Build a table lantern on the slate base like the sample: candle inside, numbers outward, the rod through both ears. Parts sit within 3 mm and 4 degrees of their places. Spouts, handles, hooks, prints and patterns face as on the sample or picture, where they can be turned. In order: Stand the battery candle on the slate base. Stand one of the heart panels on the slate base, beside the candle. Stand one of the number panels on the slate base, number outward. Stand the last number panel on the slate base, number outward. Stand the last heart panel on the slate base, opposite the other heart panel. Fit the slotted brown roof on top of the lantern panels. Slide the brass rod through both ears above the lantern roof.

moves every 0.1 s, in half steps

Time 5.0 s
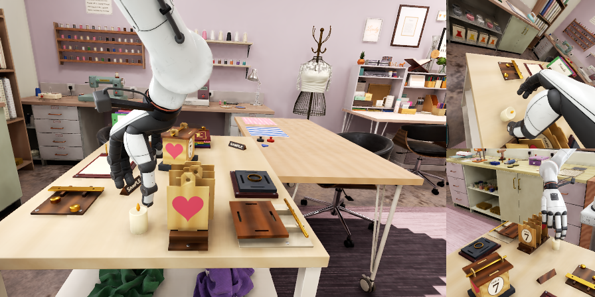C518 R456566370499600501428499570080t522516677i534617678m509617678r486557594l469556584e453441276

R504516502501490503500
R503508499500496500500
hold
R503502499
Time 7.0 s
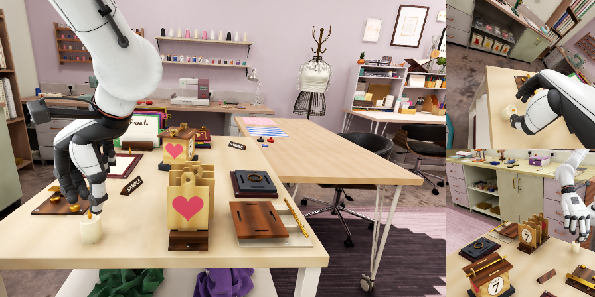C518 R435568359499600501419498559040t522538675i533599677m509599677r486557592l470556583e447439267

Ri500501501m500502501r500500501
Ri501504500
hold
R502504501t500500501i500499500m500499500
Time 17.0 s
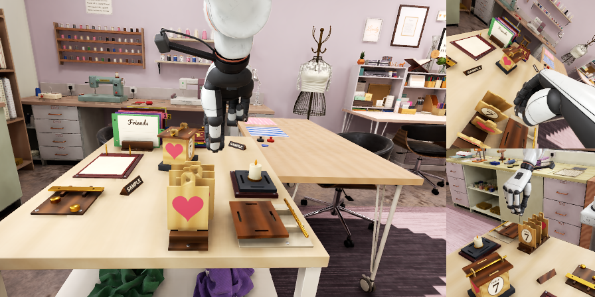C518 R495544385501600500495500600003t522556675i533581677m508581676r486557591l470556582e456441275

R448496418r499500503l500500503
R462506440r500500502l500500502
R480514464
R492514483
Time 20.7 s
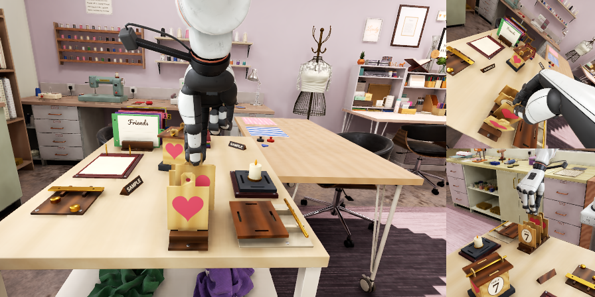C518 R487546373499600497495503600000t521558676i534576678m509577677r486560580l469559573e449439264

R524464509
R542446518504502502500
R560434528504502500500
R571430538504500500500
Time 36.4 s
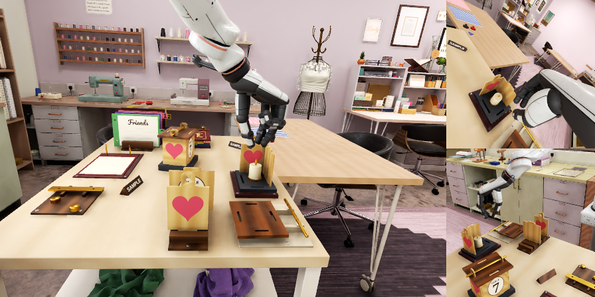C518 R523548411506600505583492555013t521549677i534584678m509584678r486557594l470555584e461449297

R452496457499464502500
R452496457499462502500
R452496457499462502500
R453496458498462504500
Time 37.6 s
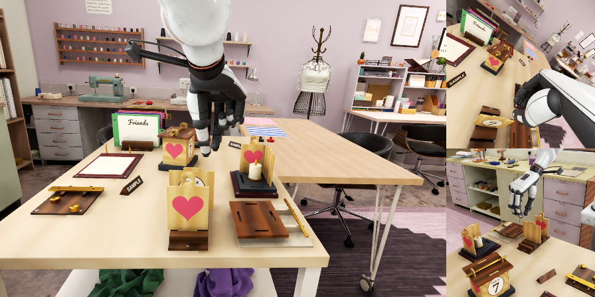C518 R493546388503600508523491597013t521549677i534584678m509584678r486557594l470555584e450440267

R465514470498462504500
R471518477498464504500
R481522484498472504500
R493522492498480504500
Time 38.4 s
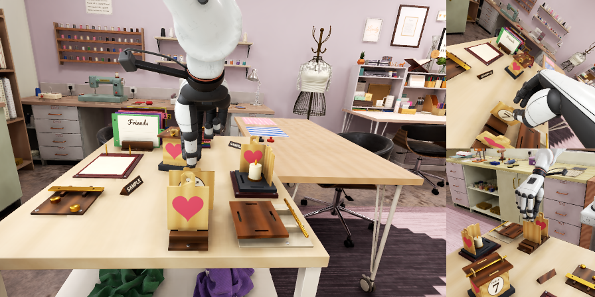C518 R484550382499600508490492599013t521549677i534584678m509584678r486557594l470555584e451440268

R504514502497502501500
R504526502497504501500
R504540502
R503544499
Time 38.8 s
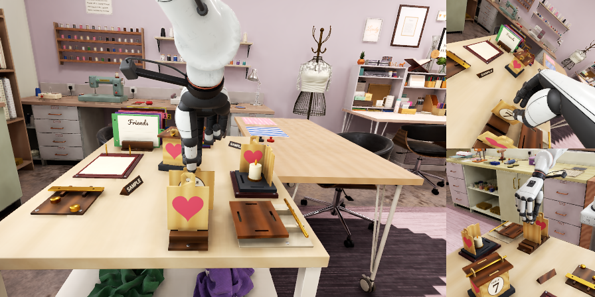C518 R484555382498600507492493599013t521549677i534584678m509584678r486557594l470555584e452440270

R503534499
hold
hold
hold
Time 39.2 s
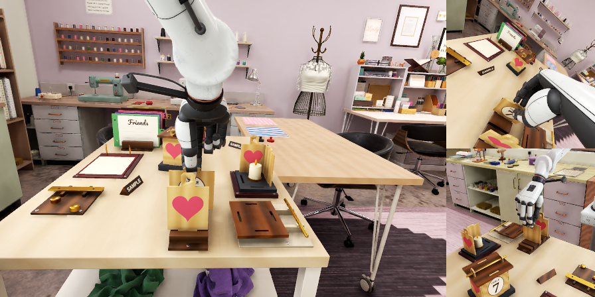C518 R484559382498600507492493599013t521549677i534584678m509584678r486557594l470555584e453440272

Rt500504500i500497500m500497500
Rt500506500i500495500m500495500
Rt500506500i500495500m500495500
Rt500505500i500494500m500495500
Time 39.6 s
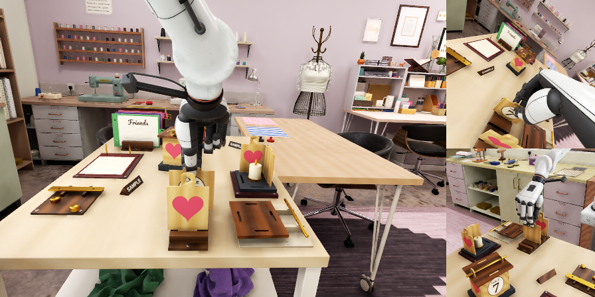C518 R484559382498600507492493599003t521555677i534579678m509579678r486557594l470555584e453440272

Rt500505500i500494500m500495500
Rt500502500i499498500m500499500
Rt501509497i499497498m500498498r500500498l500500499
Rt502516494i498494497m500495497r500500496l501500496
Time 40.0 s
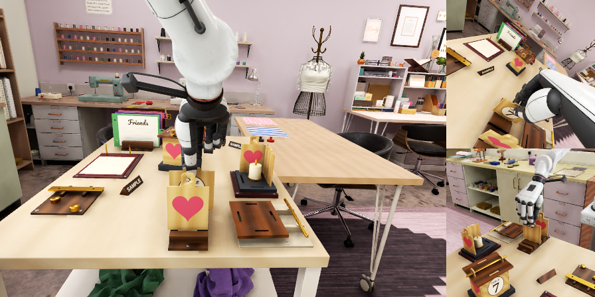C518 R484559382498600507492493599000t521556677i534577678m509578678r486557593l470555584e453440272

R503502499t502520492i498491496m499491495r500500496
R503494499r500500496l501501496
R503482499i498490496m499490495r500500496l501501496
R503470499m500491496r500500496
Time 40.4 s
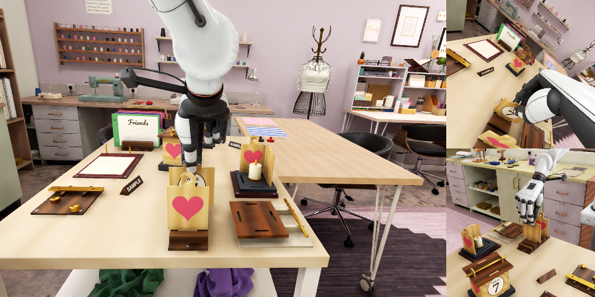C518 R484556382499600507492493599000t521557676i534577678m509577677r486557588l470556578e452440271

R503466499r500501496l500501497
R504480497r500501496l500501497
hold
Rr499501496l500501497
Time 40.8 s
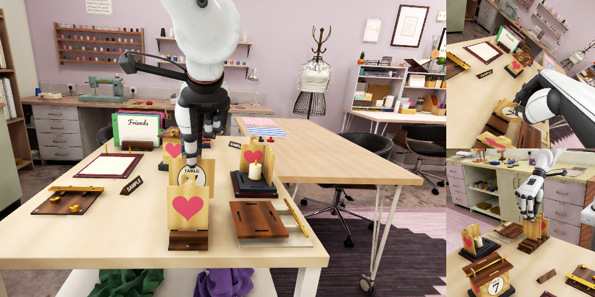C518 R484552382499600507492493599000t521557676i534576678m509577678r486557583l470557575e451440268

hold
hold
Rr500502499l500501499
R505500503500504500500
R510494507500510500500
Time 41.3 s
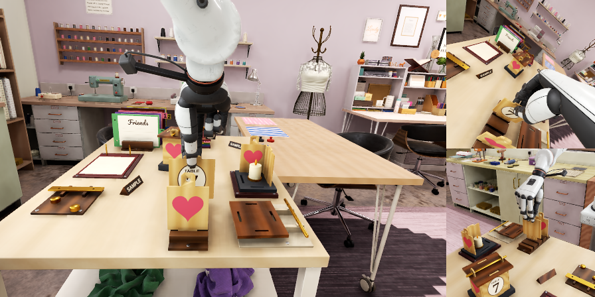C518 R485551382499600507493493599000t521557676i534576678m509577678r486559580l469559572e451440269

R516486517500518500500r499502499
R527484526500528500500
R535484534500534500500
R536484537500534500500
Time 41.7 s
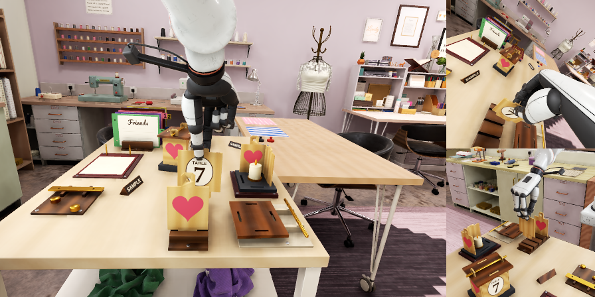C518 R489548387499600507512493599000t521557676i534576678m509577678r485561580l469559572e451440270

R537484538501532498500
R536488537501530498500
R537490535501530498500
R535490534501532498500
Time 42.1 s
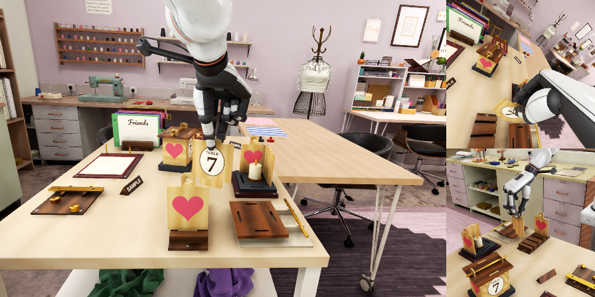C518 R495545395501600507532494594000t521557676i534576678m509577678r485561580l469559572e453441274

R535492534501532498500
R534496536501532498500
R535498539499534497500
R534500540499536497500
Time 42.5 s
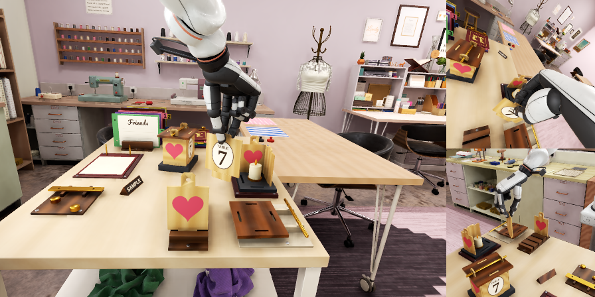C518 R503543404502600506557494582000t521557676i534576678m509577678r485561580l469559572e455443282

R533500542501536498500
R531504541501536498500
R530508541500538496500
R526512539500538496500
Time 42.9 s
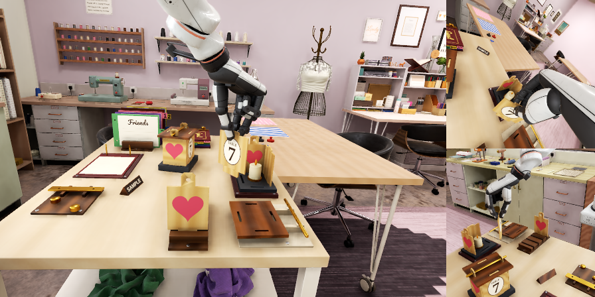C518 R509544413504600505577494563000t521557676i534576678m509577678r485561580l469559572e457447293

R524514538501536498500
R524518538500536500500t503519494m499490496
R522520537498536499500
R520520538499536497500
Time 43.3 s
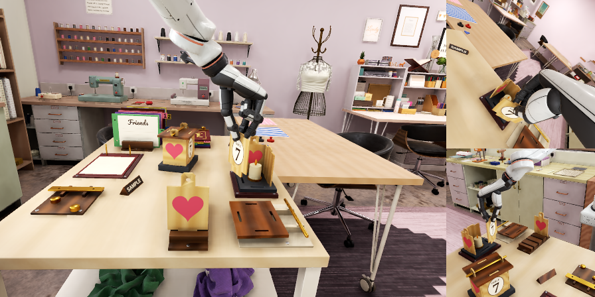C518 R514547421506600503592494540000t521557677i534576678m509577678r485561580l469559572e459455307

R520520538499536497500
R520522534501534498500
R518524528500534500500
R512524521500528500500
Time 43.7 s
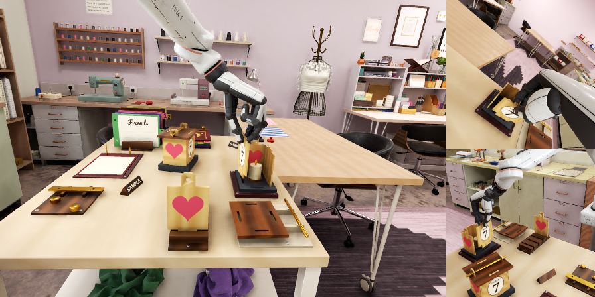C518 R518551429507600501599493514000t521557677i534576678m510577678r485561580l469559572e461466321

R507520514500520500500
R505512504500512500500
R504506500
hold
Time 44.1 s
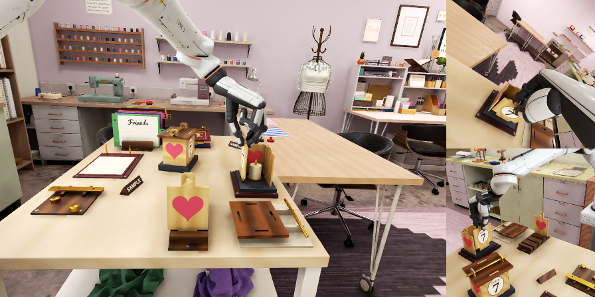C518 R518554431507600500600493503000t521557677i534576678m510577678r485561580l469559572e461472326

hold
R502502501498498499500
R502506505
R503512508496498500500
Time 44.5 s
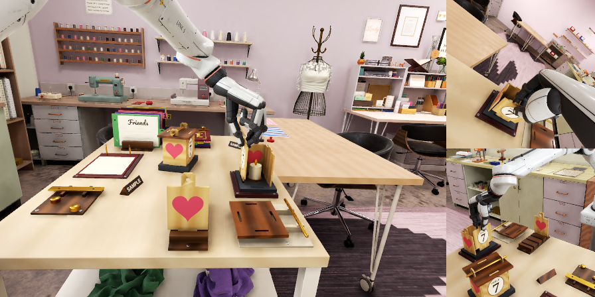C518 R518554431507600500600493504000t521557677i534576678m510577678r485561580l469559572e461473326

R504516506
R505518504
R503520499
R503522499
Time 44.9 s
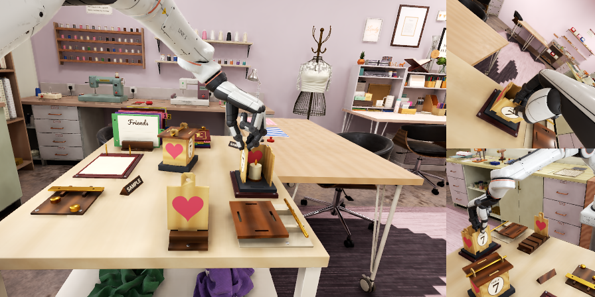C518 R519557432507600498600493505000t521557677i534576678m510577678r485561580l469559572e462475328

R503522499
R503516499
hold
R503508499
Rt503519493i498492497m498490495
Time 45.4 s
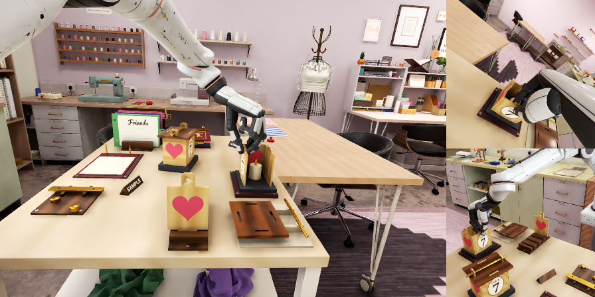C518 R519560432507600498600493505000t521557677i534576678m509577678r485561580l469559572e462476329

hold
Rt502515495i498494498m499492496
R501504498t501505499i499498500m501497499
R501502498t500499500i500501500m501500500
Rt500499500m501501500
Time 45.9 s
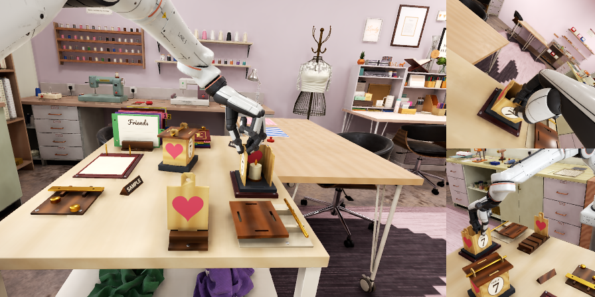C518 R519560432507600498600493505001t521555677i534578678m509578678r485561580l469559572e462476329

Rt500499500i500502500m500502500
Rt500498500i500502500m500503500
Rt500494500i500506500m500506500r500499502l500499502
Rm500504500r500498506
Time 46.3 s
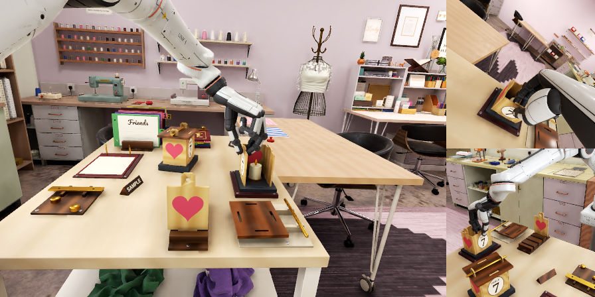C518 R519561432507600498600493505010t521551677i534582678m510583678r485560581l468559573e462476329

Ri500503500r500498505l501497507
R503498499r500498509l501499504
R503480499l501498507
R502462496500496500500r500499506l501499506
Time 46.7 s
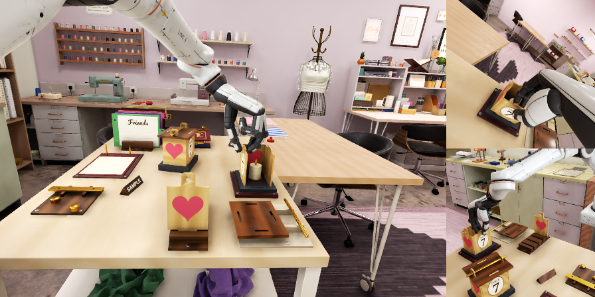C518 R519559432507600498600493505013t521549677i534584678m509584678r486557590l469556579e462475328

R501460483500486500500l501498504
R498472466500474500500r500500502l501500502
R495478449502466501500
R492478438501462503500
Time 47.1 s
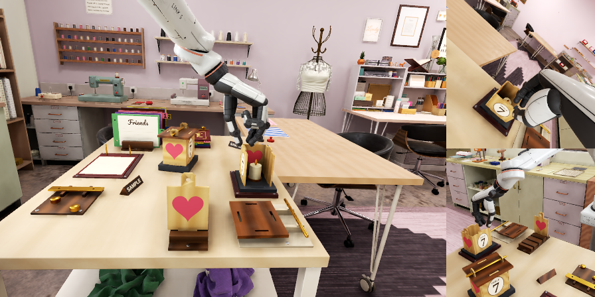C518 R517551424508600500596493526014t521549677i534584678m509584678r486557594l470555584e461463317

R490478433499462502500l500500501
R490478429500464500500
R488480428502464501500
R488480428501462503500
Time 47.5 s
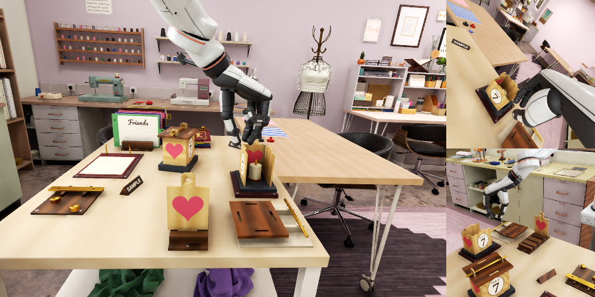C518 R515547411508600503587492549014t521549677i534584678m509584678r486557594l469555585e458449297

R484484431499462502500
R481486433499464502500
R475488435498464504500
R473490436498464504500
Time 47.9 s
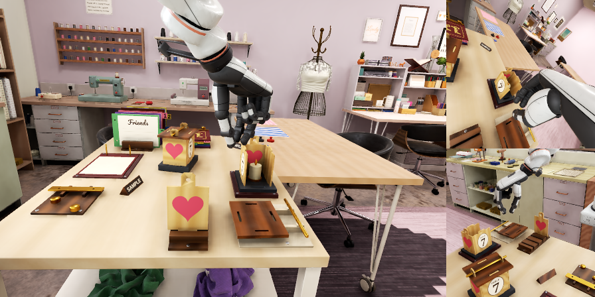C518 R509543397507600505569492572014t521549677i534584678m509584678r486557594l469555585e454442279

R474494439498464504500
R474496443498466504500
R474498448498468504500
R474498452498470504500
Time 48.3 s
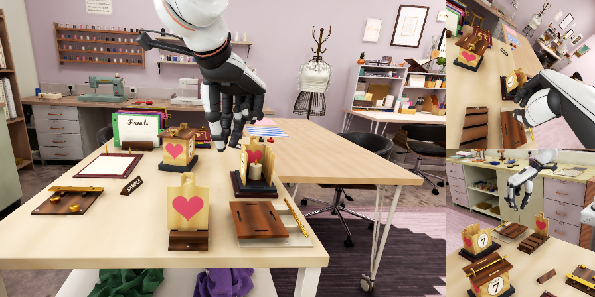C518 R502541383505600506546492588014t521549677i534584678m509584678r486557594l469555585e448439265

R473500454498472504500
R470502455500470504500
R467504453500468504500
R467506453498466504500
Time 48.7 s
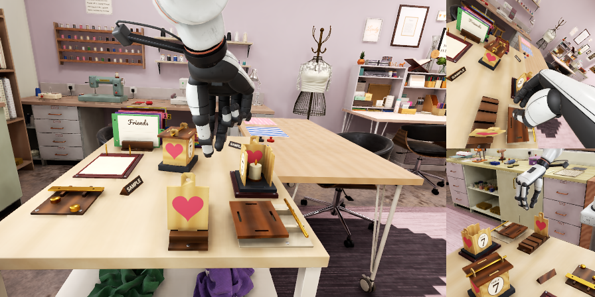C518 R494541373503600508526491596014t521549677i534584678m509584678r486557594l469555585e443439256

R466508451498464504500
R465512452498462504500
R470516457500462504500
R477520469499468506500
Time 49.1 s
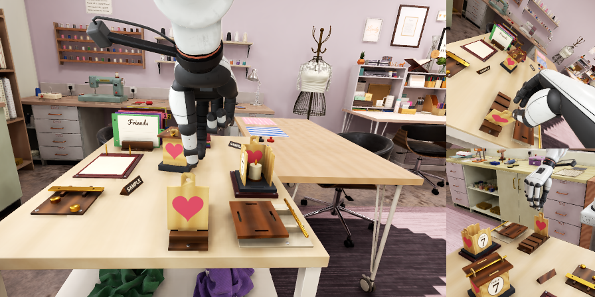C518 R487543363501600509499491600014t521549677i534584678m509584678r486557594l469555585e439439251

R486522482497476505500
R494518493498484504500
hold
hold
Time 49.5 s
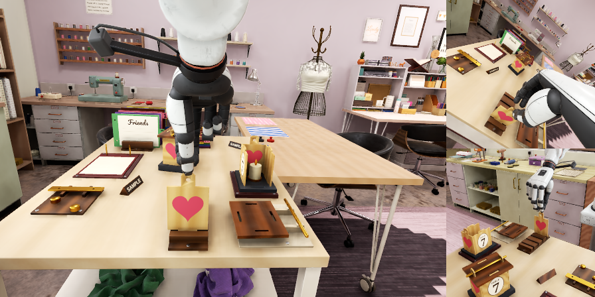C518 R485545362499600509490491599014t521549677i534584678m509584678r486557594l469555585e440439253

hold
R503514504497500501500
R505528504495500502500
R505540504
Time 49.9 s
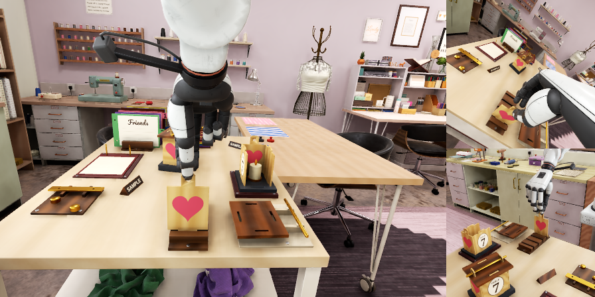C518 R485549362498600506490493599014t521549677i534584678m509584678r486557594l469555585e442439255

R504544502
R503532499
hold
hold
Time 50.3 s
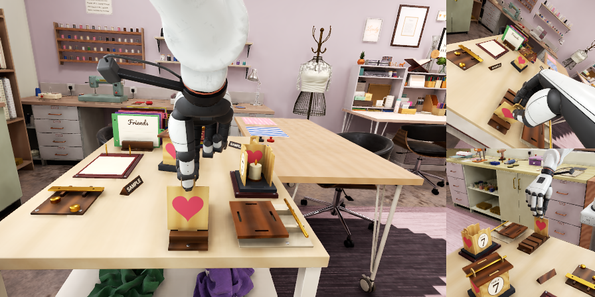C518 R485554362498600506490493599014t521549677i534584678m509584678r486557594l469555585e444439258

R503502499
Rt500505500i500497500m500496500
Rt500507500i500495500m500494500
Rt500507500i500494500m500494500
Rt500506500i500494500m499494500
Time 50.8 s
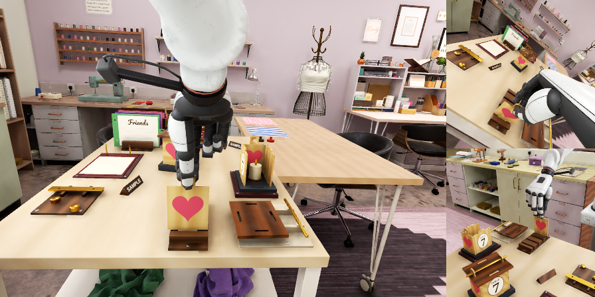C518 R485554362498600507490493599004t521554677i534580678m509579678r486557594l469555585e444439258

Rt500503500i500494500m499495500
R503494499t501506498i499498499m500497498l501500499
R503484499t501514494i498496497m500495496r500500496l501501497
R504472500t502521492i497493496m499493495l501501496
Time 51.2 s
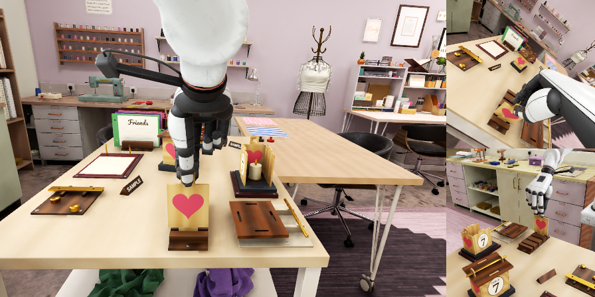C518 R485552362498600507490493599000t521556677i534577678m509576678r486557593l470555583e443439257

R504468500i498491497m499492496r500500496l501501496
R503480499i498491497m499491496r500500496l501501496
Rr500501496
Rr500501496l500501497
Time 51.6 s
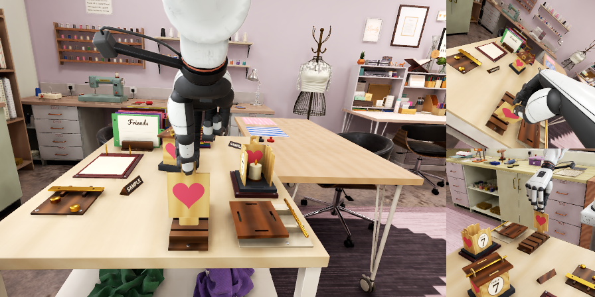C518 R485547362498600507490493599000t521557676i533577678m509576678r486557587l470557578e441439255

Rr500501496l500501497
hold
Rr500501496l500501497
R510500507
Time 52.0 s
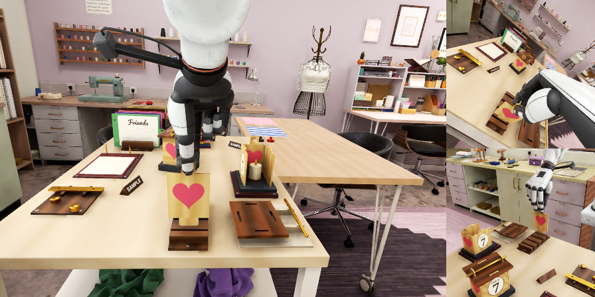C518 R485547362498600507490493599000t521557676i533577678m509576678r486558583l469558575e442439255

R521496521
R538494540r499502498l500501499
R557496558
R567496569
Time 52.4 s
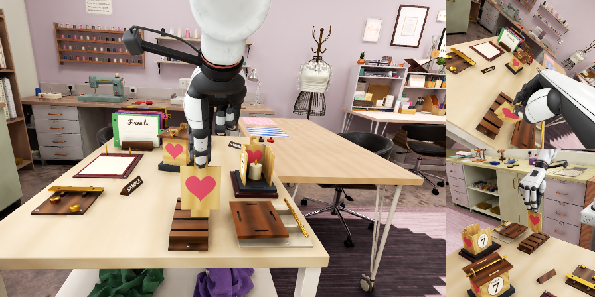C518 R492545370498600506490494599000t521557676i533577678m509576678r486560580l469560573e448439263

R569496575
R565498577
R566498580
R566500580
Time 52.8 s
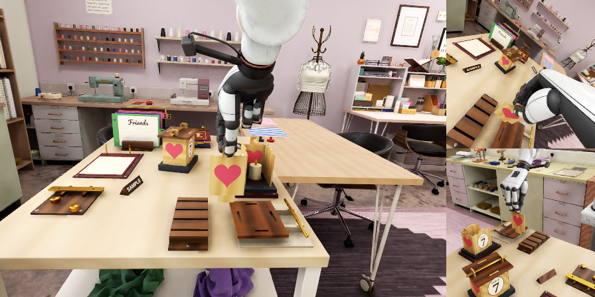C518 R505545385497600505490494599000t521557676i533577678m509576678r485560580l469560573e461443278

R563500581
R563502583503500499500
R562504585
R557508580
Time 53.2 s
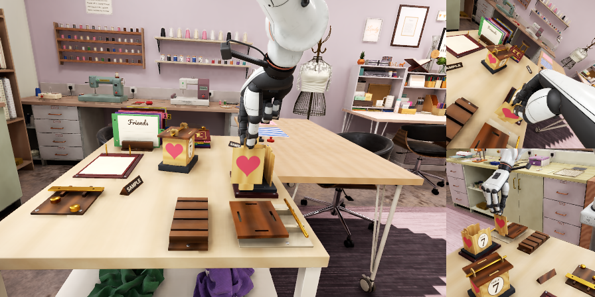C518 R518545402497600505489495599000t521557676i533577678m509576678r485560580l469560573e474451294

R552510573503502499500
R543514558
R529516536
R516514518
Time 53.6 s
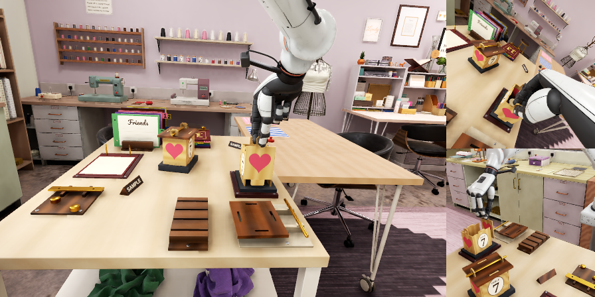C518 R529548417496600504490495599000t521557676i533577678m509576678r485560580l469560573e481461304

R506506505503500499500
hold
hold
hold
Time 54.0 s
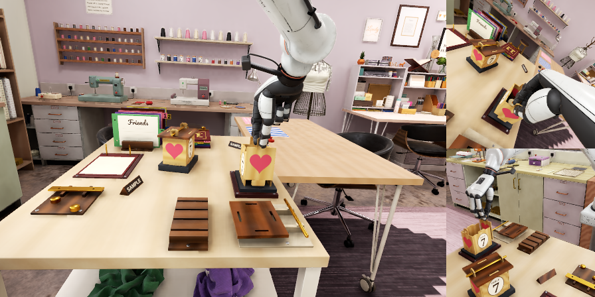C518 R529549418497600505490494599000t521557676i533577678m509576678r485560580l469560573e482461304

R505504504
R505508509
R503508508
R503504504
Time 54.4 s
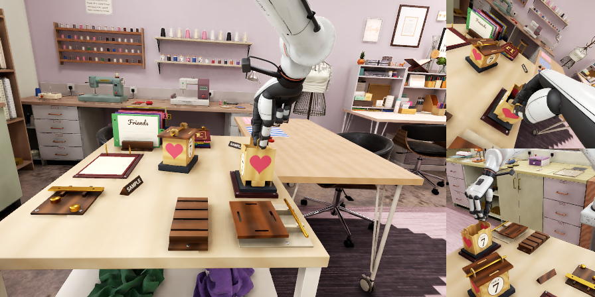C518 R529550419497600505490494599000t521557676i533577678m509576678r485560580l469560573e482462306

R503506499
R503514499
R504522500
R504524500t501518493m500492496r500501499
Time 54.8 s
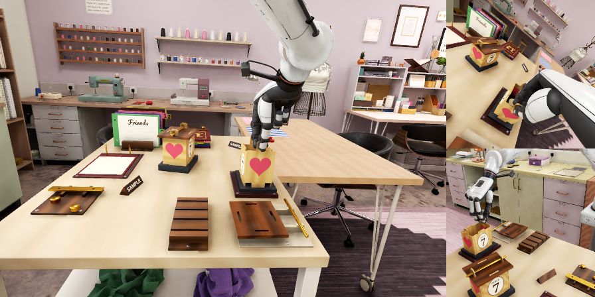C518 R529553419497600505490494599000t521557676i533577678m509576678r485560580l469560573e483463306

R503522499
R503516499
hold
R503504499
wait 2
Rt501509497i499496498m499496498
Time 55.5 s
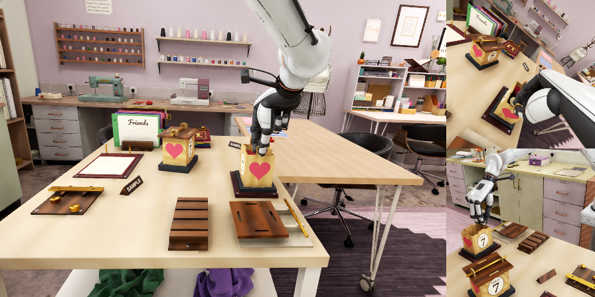C518 R529556420497600506490494599000t521557676i533577678m509576678r486561579l469560572e483463307

Rt500501500i500499500m500499500
Rt500499500i500501500m500501500
Rt500499500i500502500m500502500
Rt500498500i500502500m500502500
Rt500498500i500503500m500503500
Rt500491500i500508500m500508500r500498505l501497503
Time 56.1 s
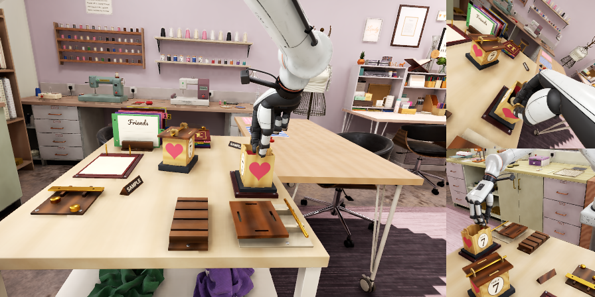C518 R529556419497600505490494599003t520554677i533579678m509579678r486561579l469560572e483463307

Rt501486500i500514501m500512500l500498504
Rt501483500i500514500m500516500r500496506l501497508
Rt500482500i500515500m500517500r500498508l501499505
Rt500483500i500517500m500518500
